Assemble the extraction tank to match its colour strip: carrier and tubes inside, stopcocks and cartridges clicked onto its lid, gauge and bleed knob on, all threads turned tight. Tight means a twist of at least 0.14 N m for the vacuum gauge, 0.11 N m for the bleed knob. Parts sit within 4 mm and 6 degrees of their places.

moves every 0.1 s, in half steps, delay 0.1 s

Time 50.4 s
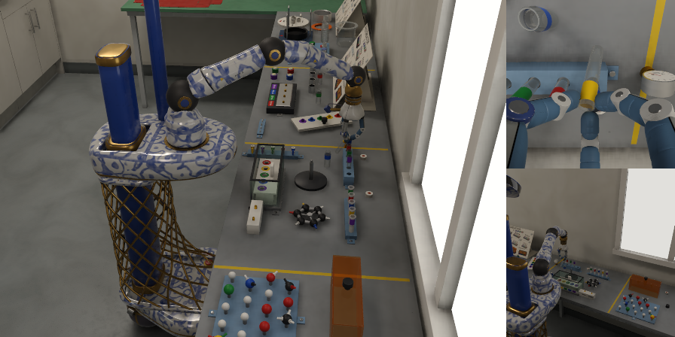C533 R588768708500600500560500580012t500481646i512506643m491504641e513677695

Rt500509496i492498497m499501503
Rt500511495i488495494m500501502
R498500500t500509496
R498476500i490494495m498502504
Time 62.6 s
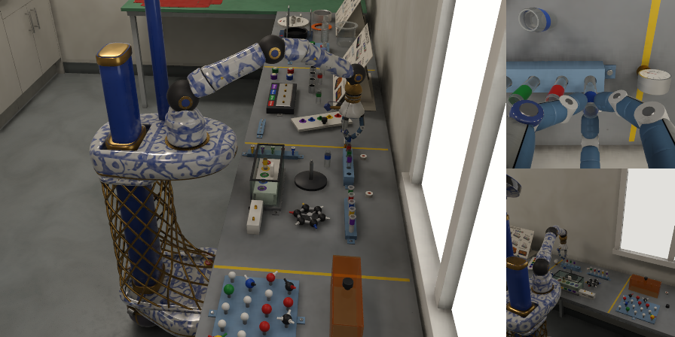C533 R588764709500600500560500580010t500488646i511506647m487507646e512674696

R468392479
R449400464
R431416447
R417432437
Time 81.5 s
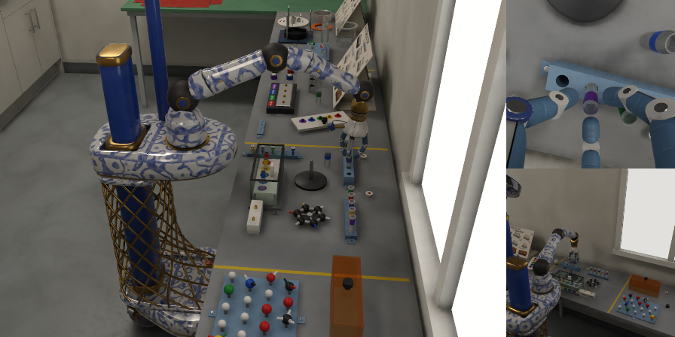C533 R584770679490599496537508593028t500478647i519511647m481511646e515677684

R500500500500498500500
hold
Rt500504500i496498500m503498500
Rt500505500i495497500
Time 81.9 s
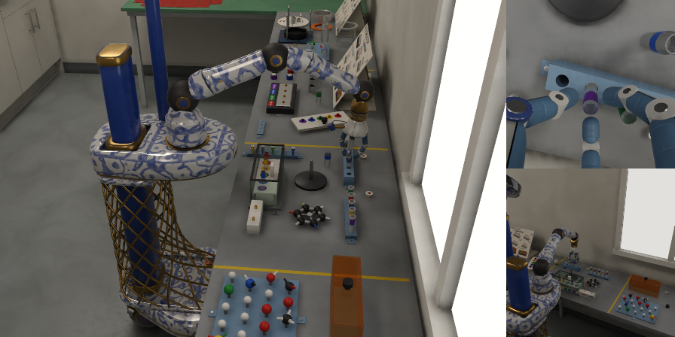C533 R584770679490599496536508593028t500478647i519511647m481511646e515677684

Rt500505500i495497500m504498500
Rt500505500i495497499m504498500
Rt500505500i495497499m504497500
Rt500505500i495497500m504497500
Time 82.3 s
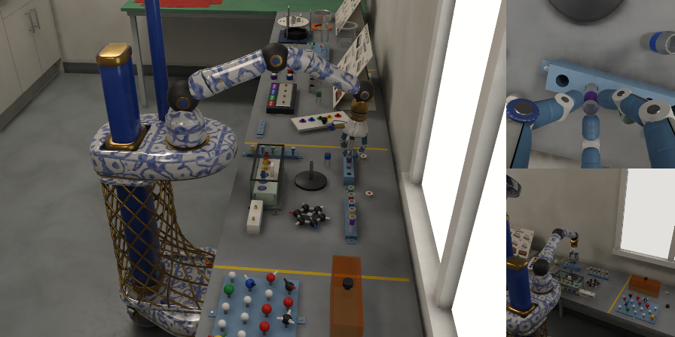C533 R584770679490599496536508593017t500484647i514508647m485509646e515677684

Rt500501500i499500500m500499500
Rt500504498i495497497m506497497
Rt500508495i490494493m511494493
Rt500511494i487492492m514492492
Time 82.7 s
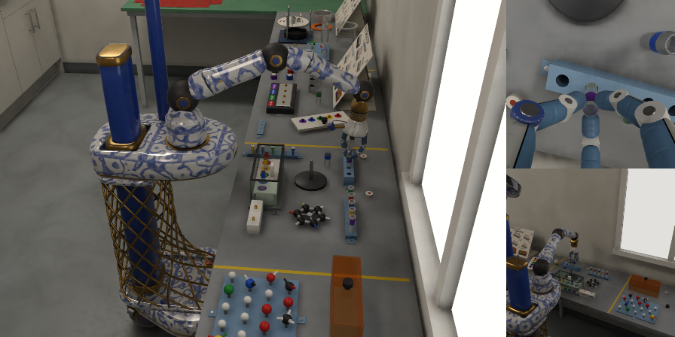C533 R584770679490599496536508593011t500487647i511506646m487508647e515677684

R500492500t500510495
R500470500i488494493
R498444500
R492414497500502500500
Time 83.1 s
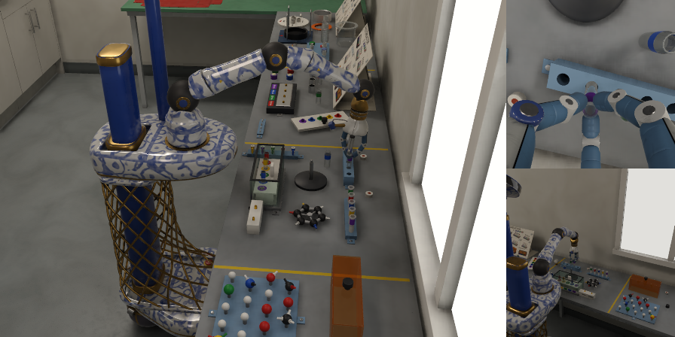C533 R585767679490599496536508593010t500488646i511505646m488507646e515676684

R481396490500504500500
R456396478500508500500
R431410466500512500500
R412426455500518500500e423404492
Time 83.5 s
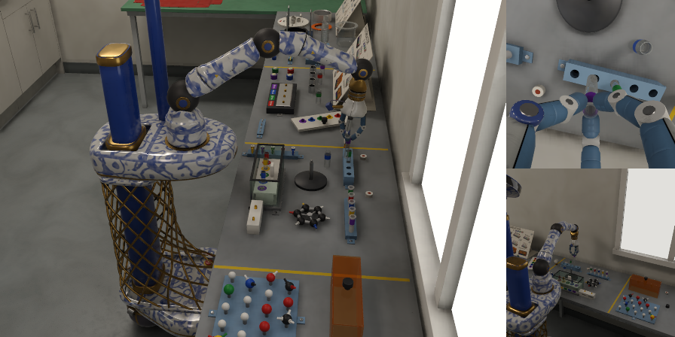C533 R580747677491600496539507592010t500488646i511505646m488507646e507662682

R402442450500522500500
R393454447500522500500
R389464445500522500500i488495493
R389474443500522500500
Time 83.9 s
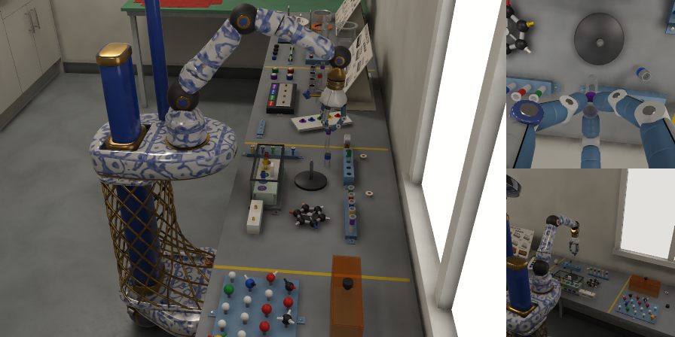C533 R558733666493600497552506585010t500488646i511505646m488507646e488641680

R389478443500522500500
R385480441500522502500
R385484443500522502500
R387494443500522502500
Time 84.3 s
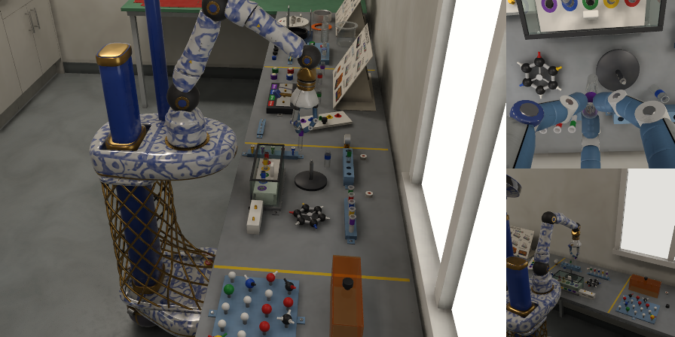C533 R533728654494600499566505575010t500488646i510506645m487507646e467630676

R391508443500522502500
R402534450500516502500
R421556460500510502500
R456568478500506502500
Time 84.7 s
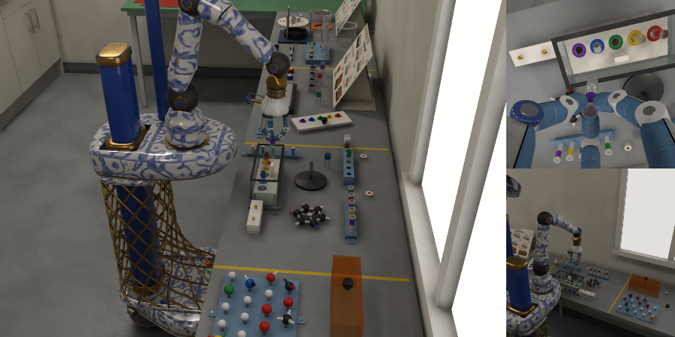C533 R510730643494600501576504564010t500488646i510506645m487507646e452625673

R483570491i488496494m514492492
R496568498
R500562500
R500552500
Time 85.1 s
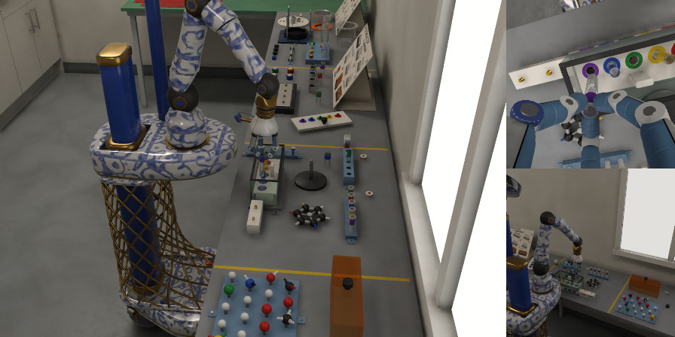C533 R504746640493600501578505562010t500488646i510506646m487507646e459627671

R500540500
R500520500
hold
R498500500
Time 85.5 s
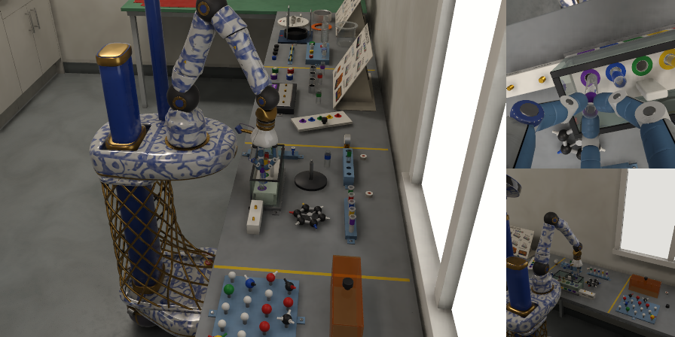C533 R504755640493600501578505562010t500488646i510506646m487507646e466630670

hold
R500500500500500498500
R498498498498500494500
R496500498495500490500
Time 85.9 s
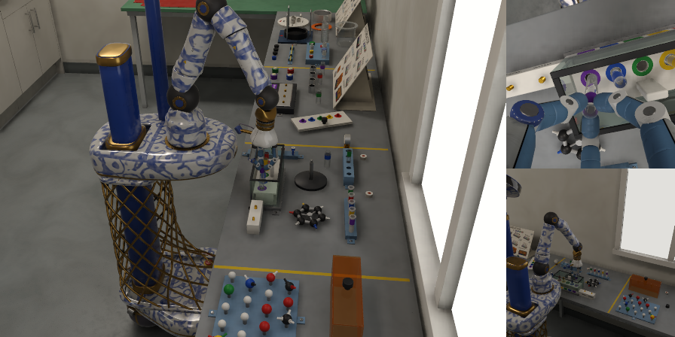C533 R504755640494600501578504562010t500488646i510506646m487507646e466629670

R496502498
R498506500
R502506500
R500506500
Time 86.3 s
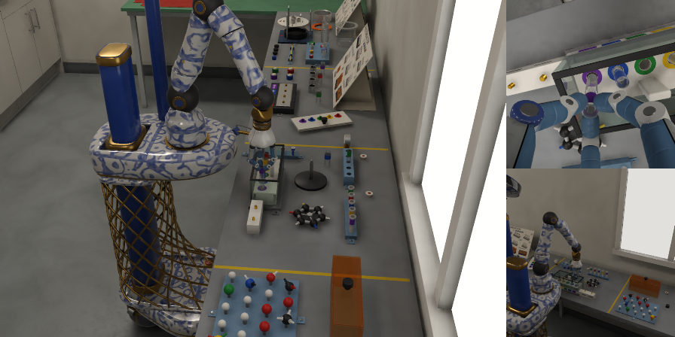C533 R503755639498600499578502562010t500488646i510506646m487507646e464629670

R500506500
R500510500
R500510500
R500510500
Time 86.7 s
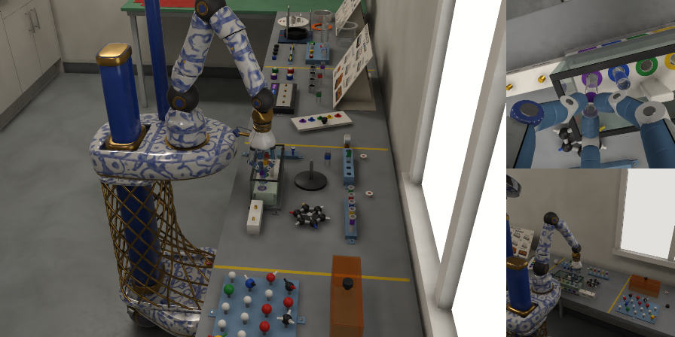C533 R503757639498600499578502562010t500488646i510506646m487507646e466629670

hold
hold
hold
R500508500
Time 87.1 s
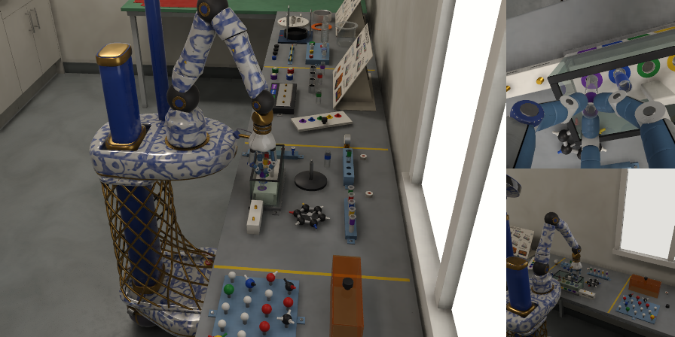C533 R503758639498600499578502562010t500488646i510506646m487507646e467630669

R500518500i489495494m515493491
R500526500
R500528500
R500524500
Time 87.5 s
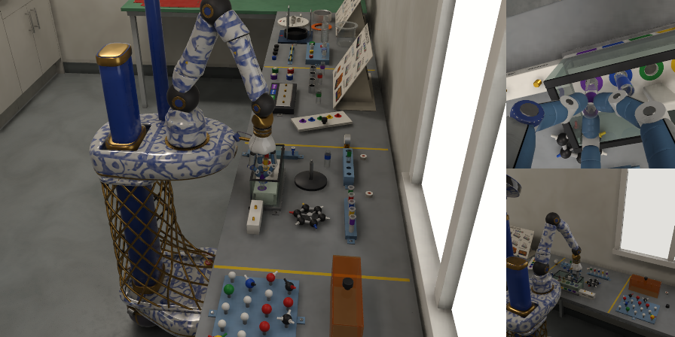C533 R503762639498600499578502562010t500488646i510506646m488508646e470631668

R500520500
R500514500
R500510500
hold
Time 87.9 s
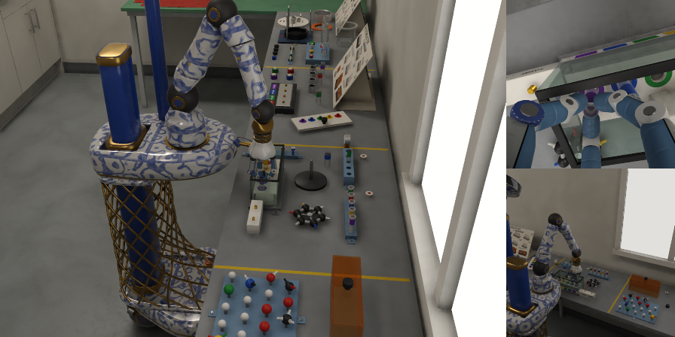C533 R503767639498600499578502562009t500488646i510506646m488508646e474634666

hold
Rt499506497i491496496m511494494
Rt500502499i497499499m504498498
Rt500499500i501500500m499500500
Rt500499500i501501500m499500500
Rt500498500i501501500m499501500
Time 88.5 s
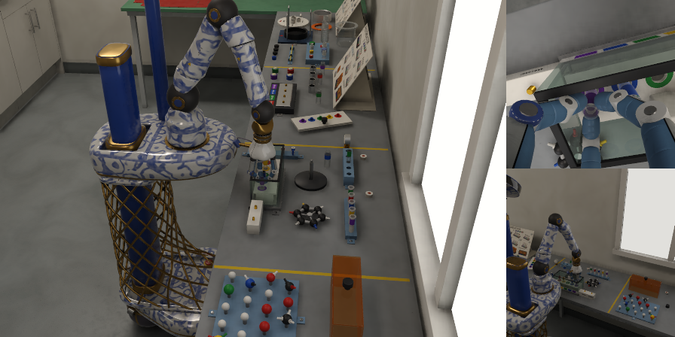C533 R503767639498600499578502562012t500487646i512506646m486508646e474634666

Rt500498500i502501500m499501500
Rt500493500i506503500m495503500
Rt500491501i506504500m494503500
R498500500t500490501m496502500
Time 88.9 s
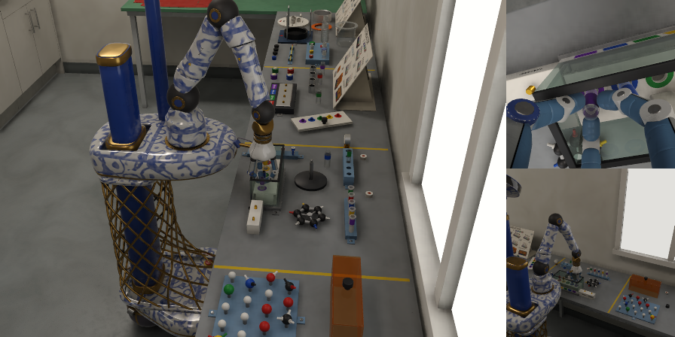C533 R504767639498600499578502562019t500485645i515508646m483510646e475634666

Rt500490502m499500501
R496496498500502500500t500490502
R496474498t500489503i501500501
R498450500t500490503
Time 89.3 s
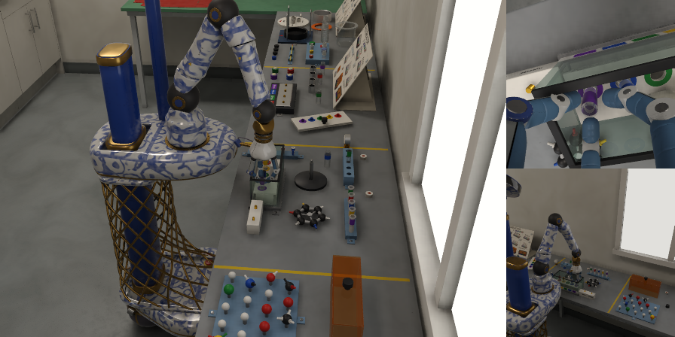C533 R504766639497600498578503562027t500479645i518511646m481511647e474634667

R517426513500508500500t500498501
R544416526502518500500t500504500
R574432542504538502500t500506499
R599454556506558503500e535512529
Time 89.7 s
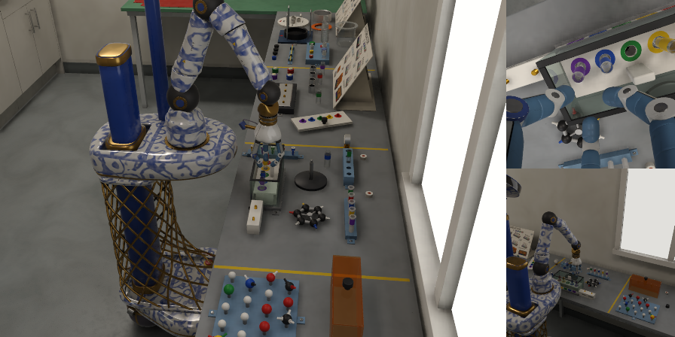C533 R510750643498600500585502553030t500475647i519511647m481511647e464629672

R612478565506570505500
R616492569507578507500
R616502569509580507500
R614506569507580507500
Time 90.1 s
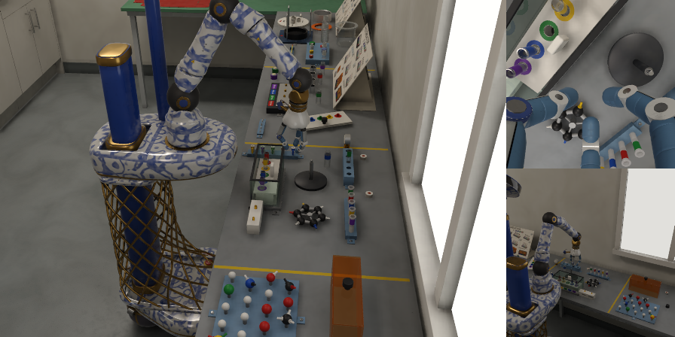C533 R534746658494600507600506502028t500478647i519511647m481511647e476633678

R614506569507580509500
R616508569507580511500
R616512569505580514500
R614518569505578516500
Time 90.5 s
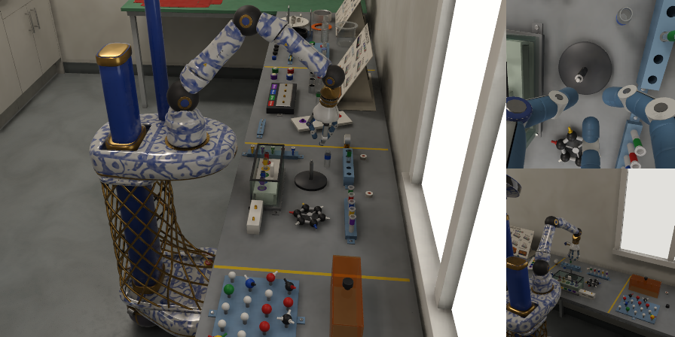C533 R559747673492598515582516445028t500478647i519511647m481511647e494646685

R610534565505572514500
R601554558503562512500
R572572542503540508500
R542584527502522504500
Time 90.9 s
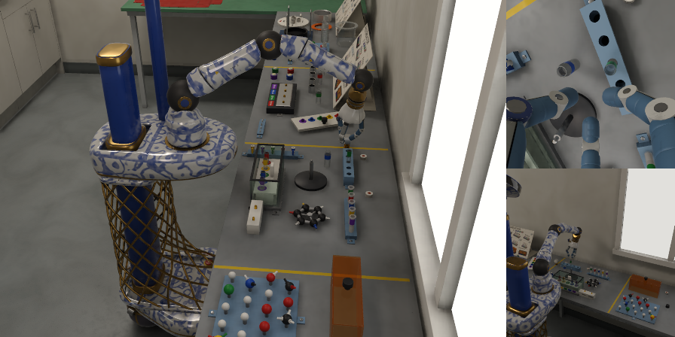C533 R582755686489597522544525414028t500478647i519511647m481511647e511668688

R519572510502510500500
R506554502
R502530500
hold
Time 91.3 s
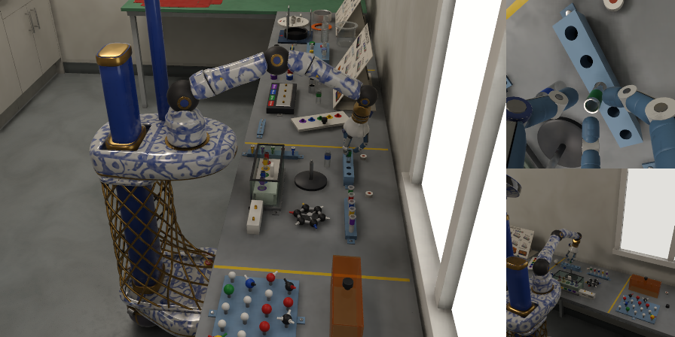C533 R585769689489597524538526411028t500478647i519511647m481511647e516681687

hold
hold
Rt500505500i495497500m505497500
R502500500
Rt500505500i495497500m505497500
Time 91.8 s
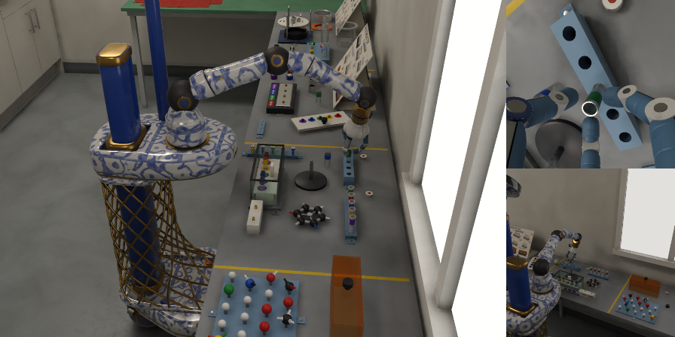C533 R586770689490597524539526411026t500479647i518510647m482511647e517682687

Rt500505500i495497500m506497500
Rt500505500i495497500m505497500
Rt500505500i494497499m506496499
Rt500503498i496498497m505497497
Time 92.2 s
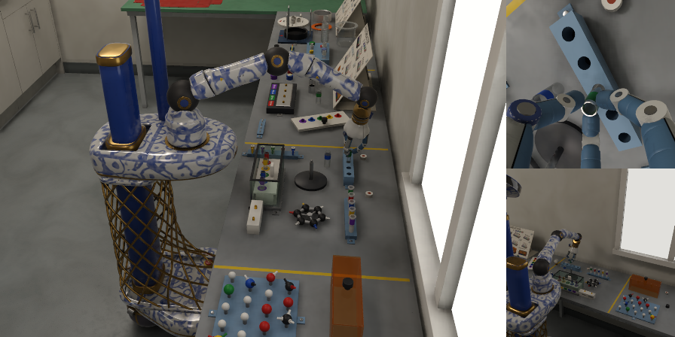C533 R586770689490597524539526411013t500485647i513507648m488508648e517682687

Rt500506496i491495494m510494494
Rt500511494i486492492m514491491
R500496500i486492492m515491491
R500476500i486493492
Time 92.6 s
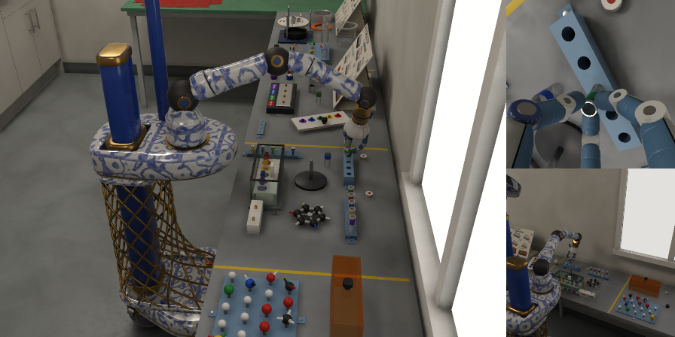C533 R586770689490597524539526411011t500486646i512506646m489507647e517682687

R498450500
R494418498e485460507
R488396497500496500500
R469390488500486498500
